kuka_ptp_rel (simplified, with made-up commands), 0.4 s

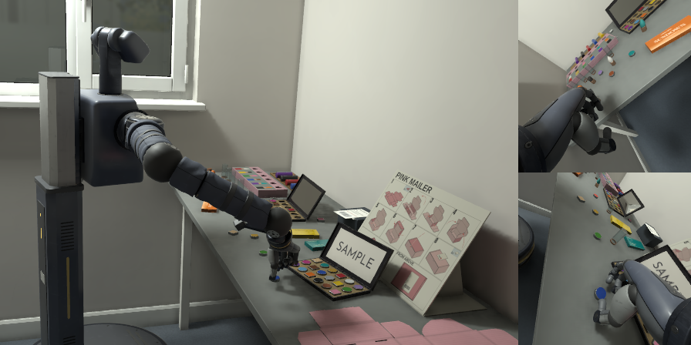R joints 86 109 -113 80 140 -59 -93, 286 -619 12, 3 2 -100, 76 65 4, 20, tips 17 22 106, 17 71 107, 6 43 74, -10 40 66, -22 39 59. L joints -8 33 24 139 51 -95 -5, 383 323 80, 4 2 -100, -94 34 -3, 22, tips 16 -21 106, 17 -72 108, 6 -43 74, -9 -40 66, -21 -39 59. Torso joints 598. Base. Camera -599 -1757 659, 56 79 -24, 82 -56 6

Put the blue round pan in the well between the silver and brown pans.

R: PTP_REL {A1 0.64, A2 -1.01, A3 -2.56, A4 -1.15, A5 1.53, A6 1.06, A7 -1.82}
R: GRIP(13.2)
R: SET_thumb({thumb_x 0.0, thumb_y 5.3, thumb_z -0.2})
R: SET_index({index_x 0.1, index_y -5.0, index_z 0.1})
L: PTP_REL {A1 0.07, A2 0.03, A3 -0.10, A4 -0.02, A5 -0.04, A6 -0.02, A7 0.05}
